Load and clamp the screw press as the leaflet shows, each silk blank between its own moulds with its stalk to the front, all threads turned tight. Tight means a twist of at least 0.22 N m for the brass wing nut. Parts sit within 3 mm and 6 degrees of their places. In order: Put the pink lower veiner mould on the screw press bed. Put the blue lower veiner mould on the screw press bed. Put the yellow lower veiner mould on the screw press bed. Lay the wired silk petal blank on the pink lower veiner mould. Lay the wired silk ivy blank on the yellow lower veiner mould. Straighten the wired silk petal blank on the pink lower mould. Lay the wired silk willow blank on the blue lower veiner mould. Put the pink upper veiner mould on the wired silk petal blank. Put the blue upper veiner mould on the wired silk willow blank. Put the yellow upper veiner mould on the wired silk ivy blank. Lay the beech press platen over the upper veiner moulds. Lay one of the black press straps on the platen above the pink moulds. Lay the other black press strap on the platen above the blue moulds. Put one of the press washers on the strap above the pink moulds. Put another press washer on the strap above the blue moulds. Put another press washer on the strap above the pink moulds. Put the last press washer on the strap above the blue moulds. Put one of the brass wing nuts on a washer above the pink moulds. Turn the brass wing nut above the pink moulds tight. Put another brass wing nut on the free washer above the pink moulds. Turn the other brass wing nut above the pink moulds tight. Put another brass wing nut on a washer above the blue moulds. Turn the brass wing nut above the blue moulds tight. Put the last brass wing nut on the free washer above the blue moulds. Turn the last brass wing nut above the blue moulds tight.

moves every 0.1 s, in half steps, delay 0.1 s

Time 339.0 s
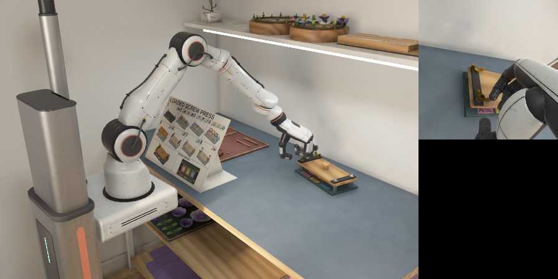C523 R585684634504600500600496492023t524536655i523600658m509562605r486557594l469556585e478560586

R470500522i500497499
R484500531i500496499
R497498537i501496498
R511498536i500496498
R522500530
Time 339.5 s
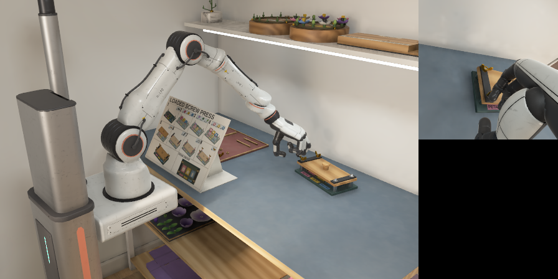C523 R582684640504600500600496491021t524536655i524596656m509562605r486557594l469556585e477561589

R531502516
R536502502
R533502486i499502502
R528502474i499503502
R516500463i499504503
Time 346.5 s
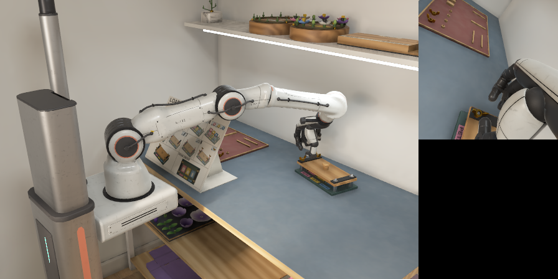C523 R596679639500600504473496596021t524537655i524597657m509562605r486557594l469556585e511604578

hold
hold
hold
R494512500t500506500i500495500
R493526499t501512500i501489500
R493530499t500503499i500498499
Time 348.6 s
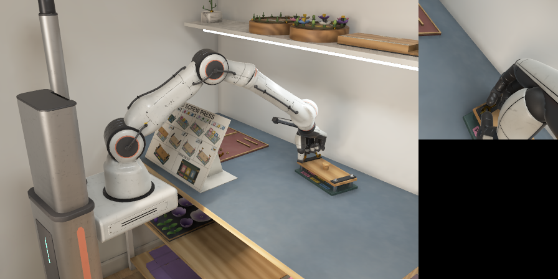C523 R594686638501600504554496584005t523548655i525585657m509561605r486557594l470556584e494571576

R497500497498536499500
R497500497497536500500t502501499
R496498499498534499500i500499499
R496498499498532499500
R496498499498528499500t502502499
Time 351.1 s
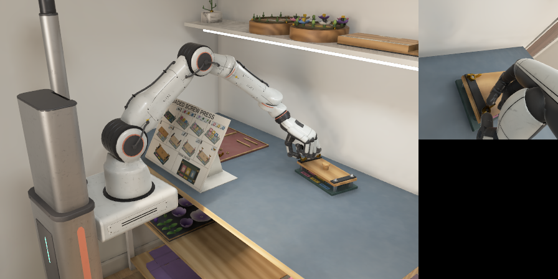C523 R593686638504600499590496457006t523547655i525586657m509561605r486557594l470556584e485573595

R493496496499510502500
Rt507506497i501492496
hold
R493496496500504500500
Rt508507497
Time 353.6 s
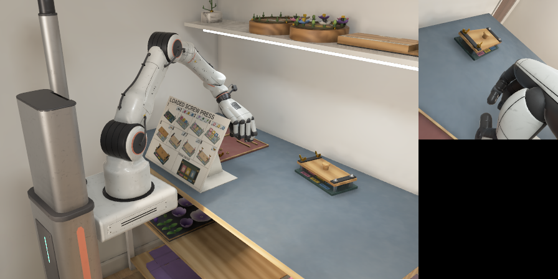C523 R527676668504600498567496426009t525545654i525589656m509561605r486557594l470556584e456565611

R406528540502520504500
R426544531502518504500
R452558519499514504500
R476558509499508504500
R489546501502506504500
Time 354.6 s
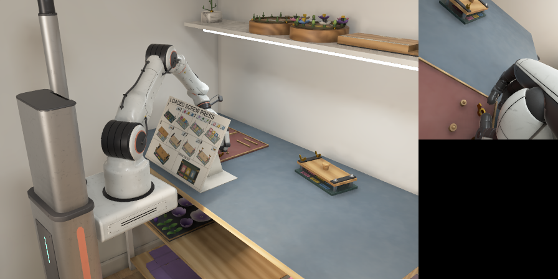C523 R507692677501600497552497415009t525545654i525589656m509561605r486557594l470556584e454576622

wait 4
R501500496
hold
hold
hold
R501506493500498500500
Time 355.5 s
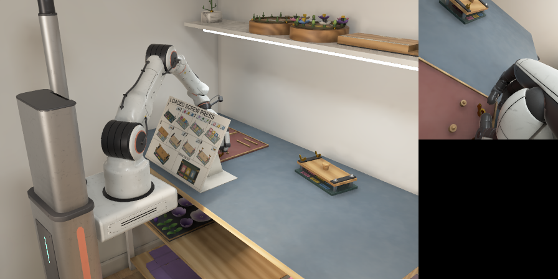C523 R508693677501600497552497415009t525545654i525589656m509561605r486557594l470556584e454576622

R501514490500496500500
R501518493
R501518496500498500500
R500514497
R500508497
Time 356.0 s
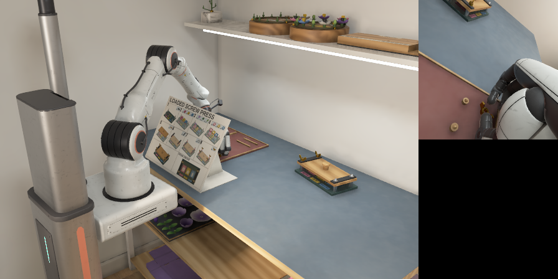C523 R508697676501600497554497416009t525545654i525589656m509561605r486557594l470556584e454577623

hold
R500500497
hold
hold
Rt499504500i500498500
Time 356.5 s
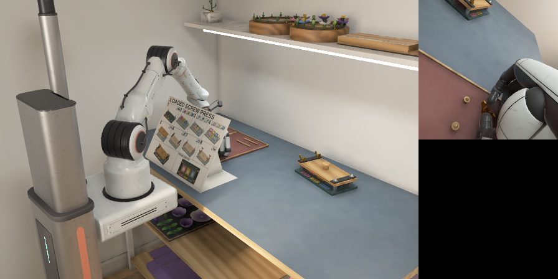C523 R508698676501600497554497416009t525545654i525589656m509561605r486557594l470556584e454578623

Rt499507500i500495500
hold
Ri500495500
Ri500495500
Rt500501500i500495500
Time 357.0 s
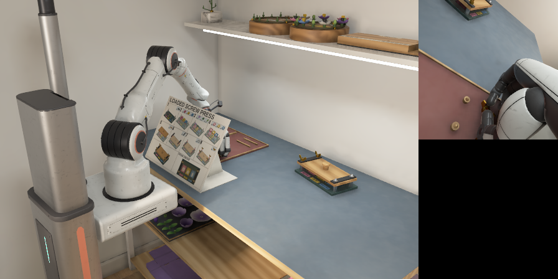C523 R508698676501600497554497416000t524552654i525583657m509561605r486557594l470556584e454578623

Rt500502501i500495500
Rt500498500i500499499
Rt501501499i501497498m500501499r500500499
Rt501502498i501496497m500500496r500500496l500500497
Rt501504498i501495498m500500495l500500496
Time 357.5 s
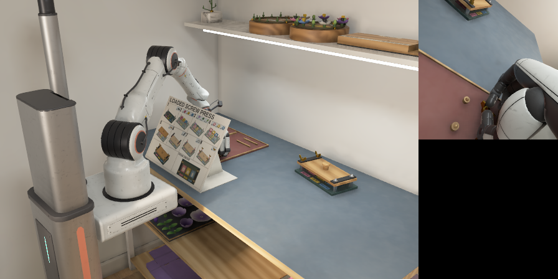C523 R508698676501600497554497416000t524551654i526581656m509562604r486557593l470556584e454578623

R501492498m500500495r500500496
R501484498t501505498i501494498m500500495r500500496l501501496
R500474497t501506498m500500496r500500496
R500466497t501507497i501493497m500500496r500501496l501501497
R500456497t500508497m500500496r500501496l500501497
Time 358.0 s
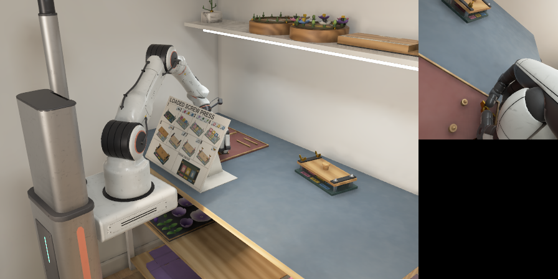C523 R508693676501600497554497416000t525551655i526580657m509562596r486557586l470557578e454575621

R500454497i501492496m500500496r500501496l500501497
R500468497m500501496r499501496l500501497
hold
Rm500501497r499502498l500501498
hold
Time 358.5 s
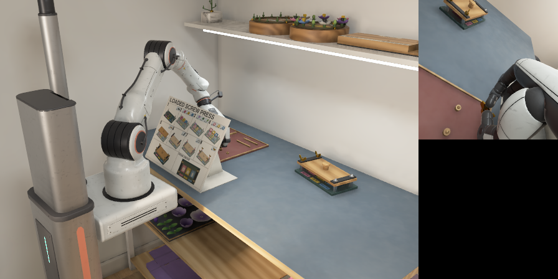C523 R508687676501600497554497416000t524551655i526580657m509563591r486559581l469559574e453573619

hold
R498480499t501509496m500501499r500502498
R500462497
R504438495501496498500
R509424489500494500500
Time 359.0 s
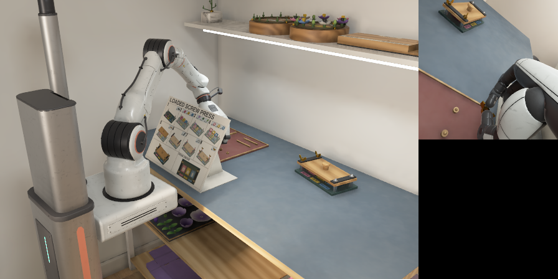C523 R508682676501600497554497416000t524551655i526580657m509564589r486561580l469559573e452571618

R523416480500492500500
R543422469500490500500
R562446456500490500500
R577470445498490499500
R581490441497488500500
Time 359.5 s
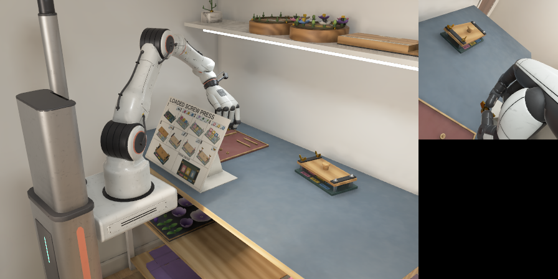C523 R522663667502600498562497422000t524551655i526580657m509564589r486561579l469559573e454559606

R581496441498488499500
R582498439500488497500
R584498441501486498500
R584498441501486498500
R584498441500486497500
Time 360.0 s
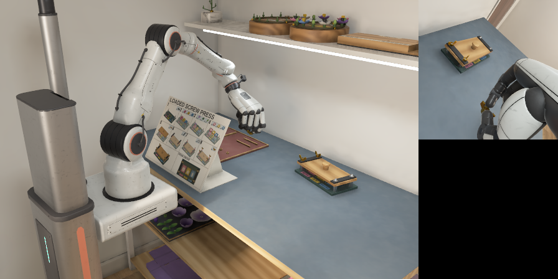C523 R543662652501600498571498430000t524551655i526580657m509564589r486561579l469559573e459556598

R584498441500486497500
R584498441500486497500
R582498439500486497500
R582500439500488497500
R584500441500488497500
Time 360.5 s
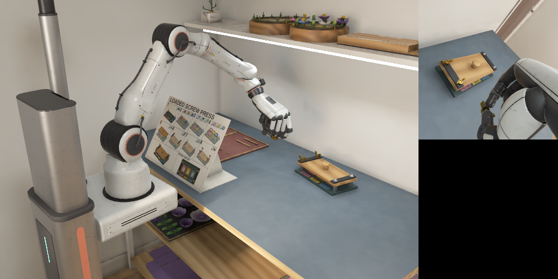C523 R568662634502600498581497441000t524551655i526580657m509564589r486561579l469559573e468555589

R584500441500488497500
R584498441500488497500
R583498442500488497500
R584500441503490497500
R581500444503490497500
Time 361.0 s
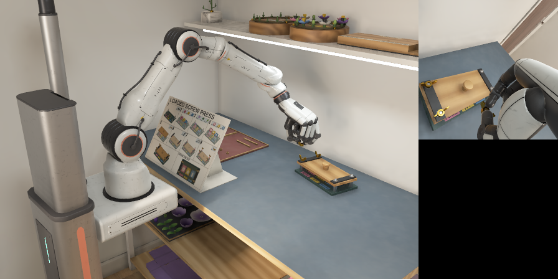C523 R591662618502600498587498450000t524551655i526580657m509564589r486561579l469559573e477558583

R573498450500492497500
R555498461500496497500
R530498478501498496500
hold
R499498502
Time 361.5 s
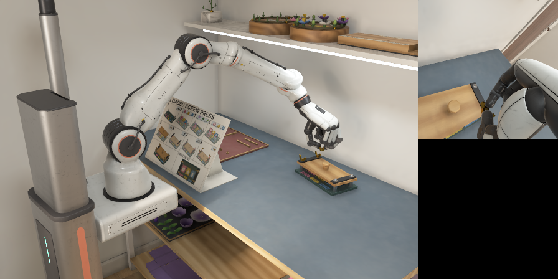C523 R604662609503600499589497454000t524551655i526580657m509564589r486561579l469559573e483561580

hold
hold
hold
R497498500
R496498502
hold
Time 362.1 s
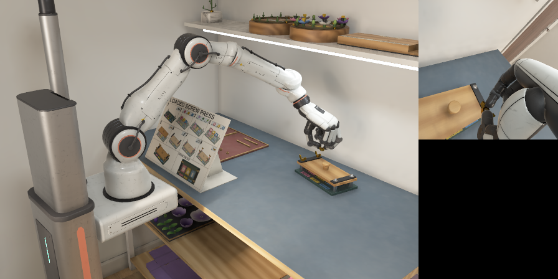C523 R604662610503600498589496454000t524551655i526580657m509564589r486561579l469559573e483561580

hold
hold
B499496503
B498484512
B497469523
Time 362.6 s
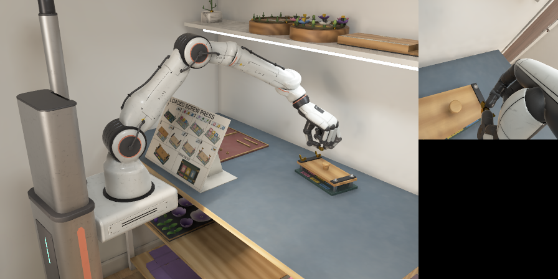C523 R604662611503600498589496455000t524551655i526580657m509564589r486561579l469559573e483561580

R503500494 B496461528
B495464525
B497475518
hold
hold
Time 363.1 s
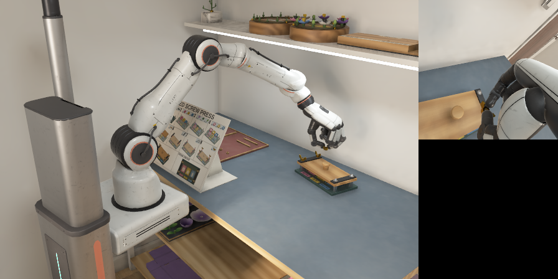C523 R608663612503600499593497462000t524551655i526580657m509564589r486561579l469559573e490562571

hold
hold
hold
hold
hold
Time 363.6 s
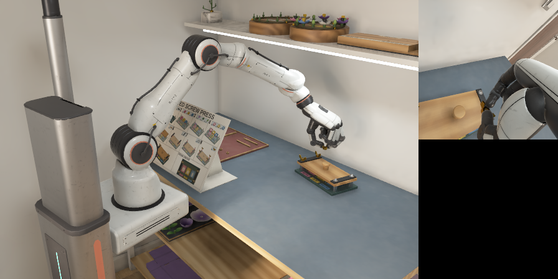C523 R608663612503600499593496462000t524551655i526580657m509564589r486561579l469559573e490561572

R512498492500498500500
R527498482500496500500
R545502471500494500500
R557506465500492500500
R565510460501488499500
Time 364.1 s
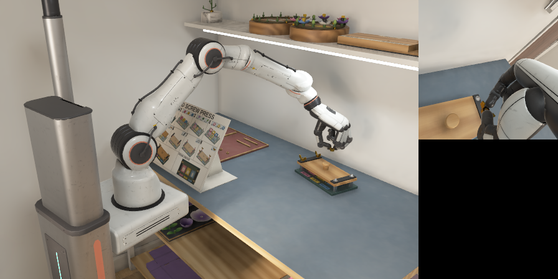C523 R617663607503600498594497467000t524551655i526580657m509564589r486561579l469559573e496565570

R569512459501488499500
R563510462501490499500
R550508469501492499500
R532506481
R516508490
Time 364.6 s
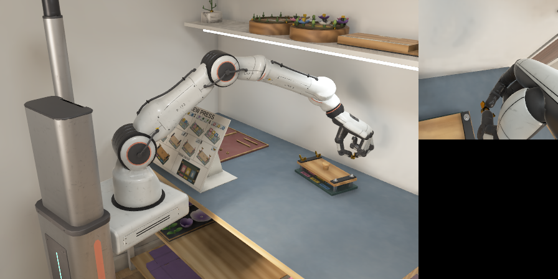C523 R632667598502600499597498475000t524551655i526580657m509564589r486561579l469559573e504573567

R503506497
R499502499
R499496499500500497500
hold
R497498500
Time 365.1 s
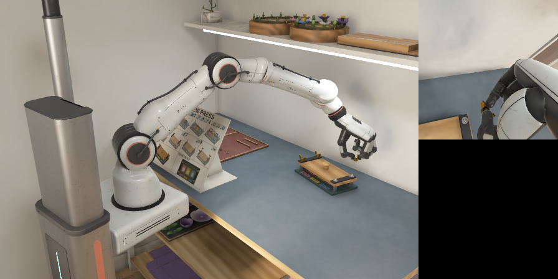C523 R633668598504600499597496475000t524551655i526580657m509564589r486561579l469559573e505574566

hold
R497500500
R497512500500498500500
R499530501
R499546501
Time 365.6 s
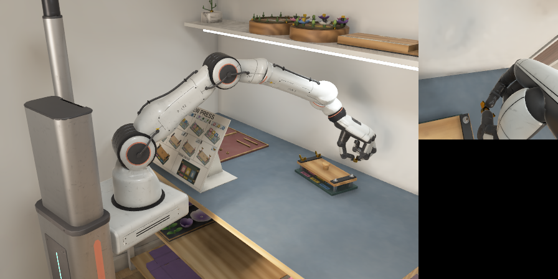C523 R633670598504600499597496475000t524551655i526580657m509564589r486561579l469559573e506575566

R497550500
R497544500
R499528499
R499512499
hold
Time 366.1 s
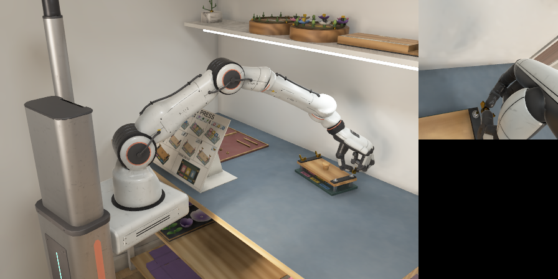C523 R633682598503600499597497475000t524551655i526580657m509564589r486561579l469559573e509579568

hold
R497498500500498500500
R497498500
R497498503
R496498510
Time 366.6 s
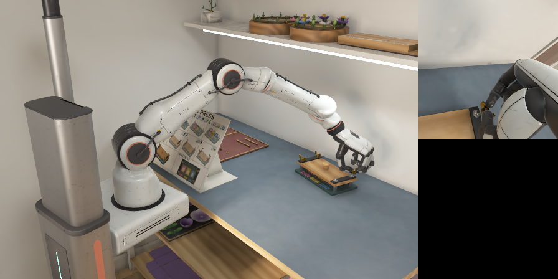C523 R633682598503600499597497476000t524551655i526580657m509564589r486561579l469559573e509579567

R494498514
R493500515
R493500510
R497502503
R499502499
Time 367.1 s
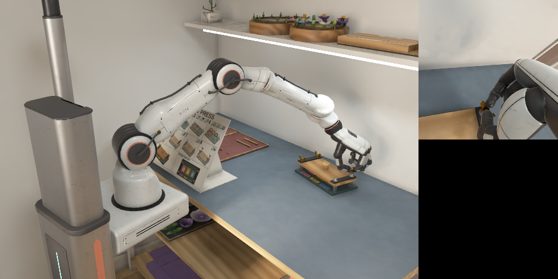C523 R632683601503600499597497476000t524551655i526580657m509564589r486561579l469559573e508580569

R500504497
R499502496
R499502496
R499502499
R499502501
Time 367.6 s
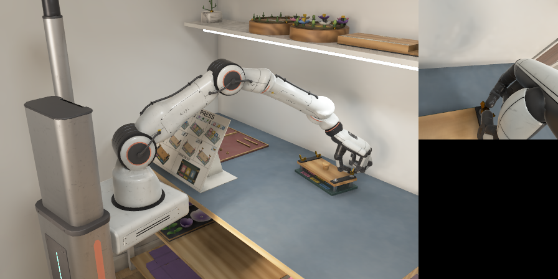C523 R633684601503600499597497476000t524551655i526580657m509564589r486561579l469559573e509580569

hold
hold
R496498501
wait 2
Rt501504498i501496498
Rt500499500i500499500
Ri500501500
Rt500498500i500502500
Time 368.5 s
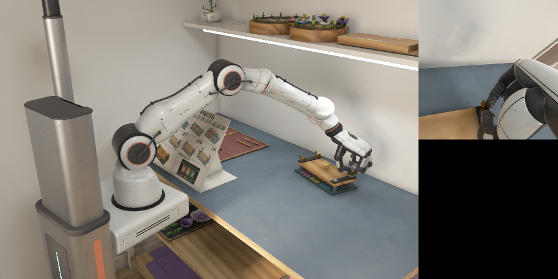C523 R633684601503600499597497476000t524551655i526581658m509564589r486561579l469559573e509580569

Rt500497500i500503500
Rt500496500i500503500
R499498499t500492500i499508499m500499506r500497504l500499502
Rt500487502i498512499m500499508r500496505l501497508
Rt500489501i498511499m500499508r500497509l500499506
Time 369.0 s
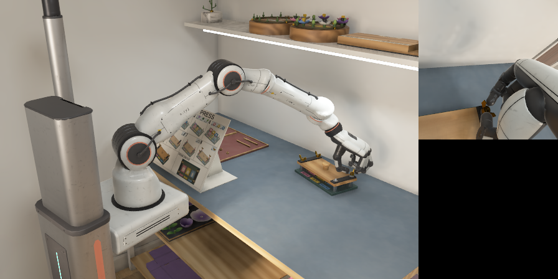C523 R633685601503600499597497476009t524545655i525588657m509563592r486559581l469558574e509581569

Rt500494500m500500509r500499506l501499503
Ri500502500m500500508l500500502
Rt500500499m500499507r500500503l501500502
Rr500500503l500500502
Rr500500503l501500502
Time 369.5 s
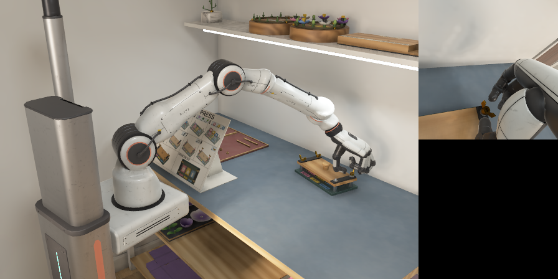C523 R633685601503600499597497476021t524536655i524596657m509562605r486557590l469557581e509581569

R496496498r500500503l500500502
R490492498r500500503l500500502
R483492494l500499502
R475494485
R471496481l501499501
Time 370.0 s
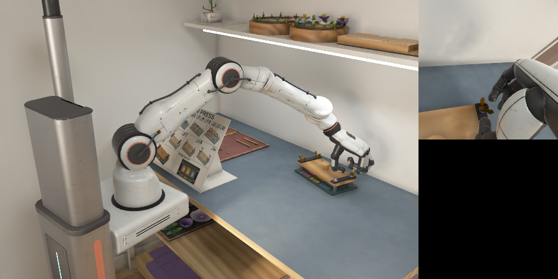C523 R630684600504600499597496476021t524536655i524596657m509561605r486557594l469556584e508578569

R465496486
R463498499l501500501
R467498512
R474498522
R481500529
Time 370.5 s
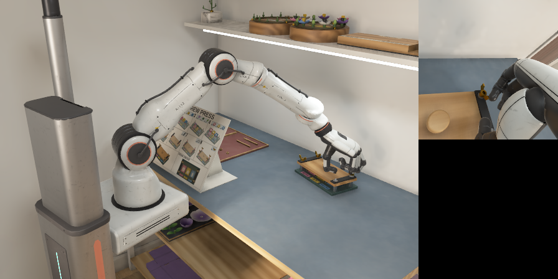C523 R622683600504600500597496476022t524536655i524598657m509561605r486557594l470556585e502571568

R492500535i500498499
R505500534
R516500529
R526500522i500499500
R529502511
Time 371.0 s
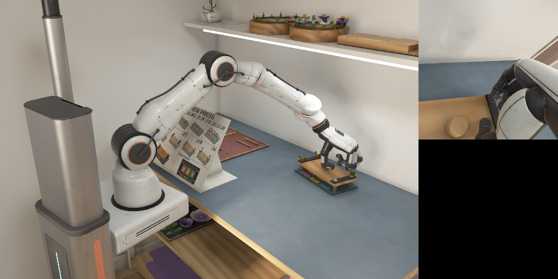C523 R624683608504600499597496476020t524536655i524595655m509561605r486557594l470556585e504576572

R531504495500500500500
R529502484i499502502
R522502474i499503502
R512502466i499504502
R501500463i499504502
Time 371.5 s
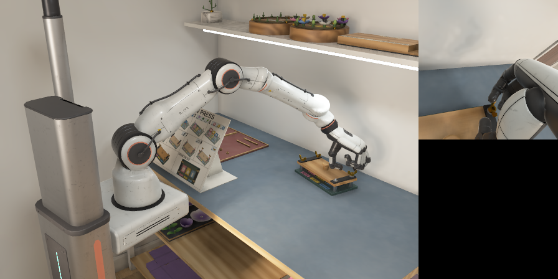C523 R631683605504600499597496476020t524537655i524594656m509561605r486557594l470556585e507580571

R495498472i499504502
R493498484i499503501
R496500493
hold
Ri500499500
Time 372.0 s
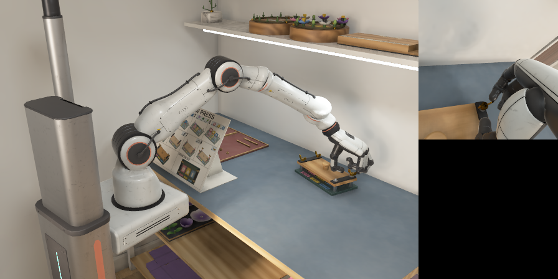C523 R630684600504600499597496476023t524536655i523599657m509561605r486557594l470556585e507578569

hold
Ri500498499
R490498496
R478498485i500498499
R468496487i500497499
R462496495
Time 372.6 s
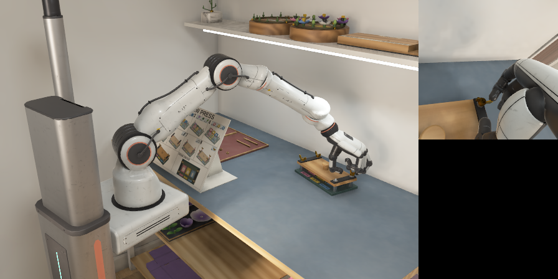C523 R627684598504600499597496476022t524536655i524598657m509561605r486557594l470556585e505574567

R463498510
R470500523i500497499
R481500532
R495500538i500497499
R509500536
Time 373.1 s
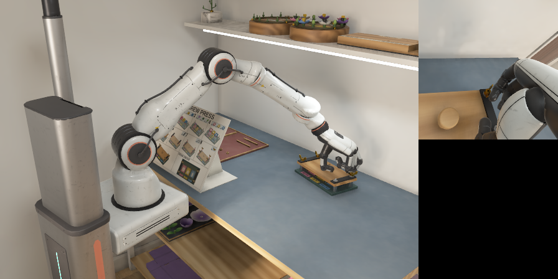C523 R621684604504600499597496475021t524537655i524596656m509561605r486557594l470556585e502572570

R521500530i500498500
R529500519
R534502504i500501501
R533502488
R526502475i499504502
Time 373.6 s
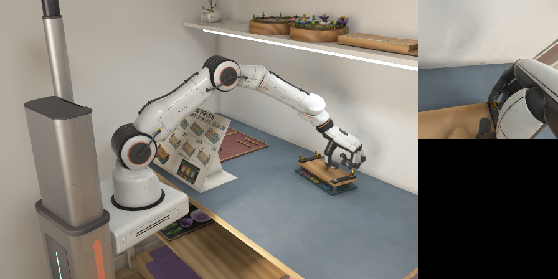C523 R629683608504600499597496476019t524537655i525592655m509561605r486557594l470556585e507579572

R515502466
R504500460i499505503
R491500462i499505502
R477500467
R467498479
